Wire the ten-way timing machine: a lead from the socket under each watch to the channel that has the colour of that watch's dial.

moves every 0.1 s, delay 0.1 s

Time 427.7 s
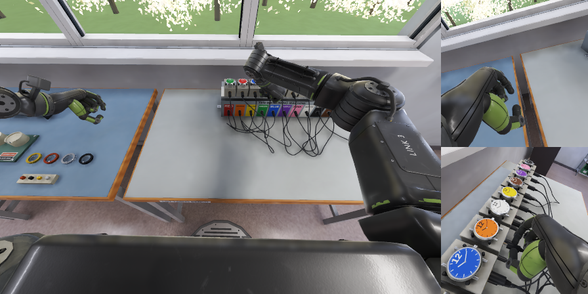C555 R555603388498594535600503498002t518534606i520555609m507545563r490543556l478542551e579553312 L401590347541590514516509402013t517473607i517433608m506456574r490460566l479461559e368547241 E501556

Rt501511494i503486491
R501499500t502515491i504483488
R501499503500501500500t503522485i506477481r500500501
R500499505500503500500t503524484i506476479
R500499506500505500500t503525483i506474479
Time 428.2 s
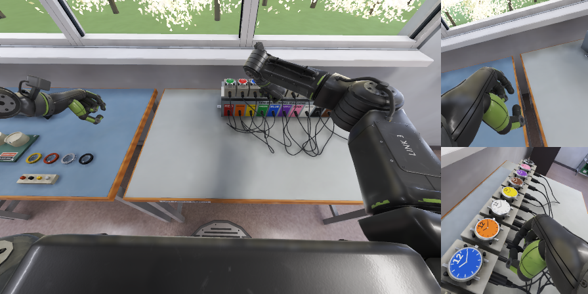C555 R555603388498594535600503497001t518534606i519555608m507545563r490543556l478542551e578553313 L401590347541590514516509402013t517473607i517433608m506456574r490460566l479461559e368547241 E501556

R500499507500505501500r500500499
R501499506500505501500i507474478
R501500505500505500500
R501500505
hold
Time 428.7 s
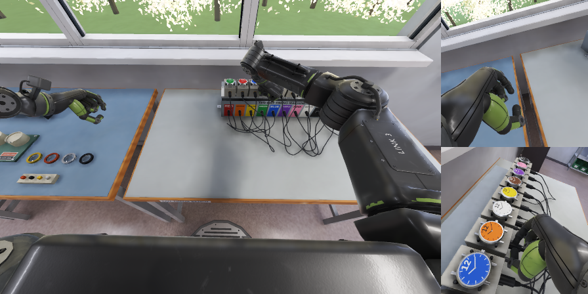C555 R555603391501594534599503489000t516535606i519556608m507545563r490543556l478542551e572554314 L401590348541590514516509402013t517473607i517433608m506456574r490460566l479461559e368547242 E501556

R501500505
R501500506
hold
Rt506524482i506474479
R502500506
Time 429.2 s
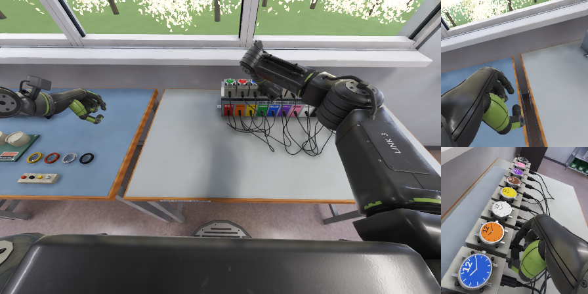C555 R555603391501594534599503488000t515536606i519556608m507545563r490543556l478542551e571554315 L401590348541590515516509402013t517473607i517433608m506456574r490460566l479461559e368547243 E501556

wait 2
R501500499t503513492i503485491
R501500497t500499500i500499500
Rt499498500i499502500
R500499498t499496500i499504500
R500496495500498500500t500491500i499510499m500499503r500499502l500499501
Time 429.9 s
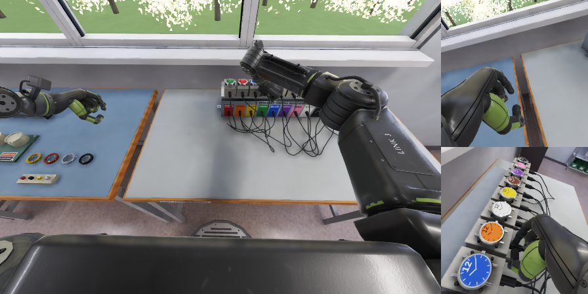C555 R555603390501594535599503488003t515534606i518558609m507545563r490543556l478542551e572554314 L401590347541590514516508402013t517473607i517433608m506456574r490460566l479461559e368547241 E501556

R501492490500496500500t501497500i499504499m500499505
R504486484500492500500t501489501i499513498m500498507r500498506l500498505
R508482479500489500500t499484507i497520507m499499507r500499504l500499504
R512482476501486500500t499478515i497528517m499500506l500500504
R515484476501484500500t500471516i499530516r500500502l501500504
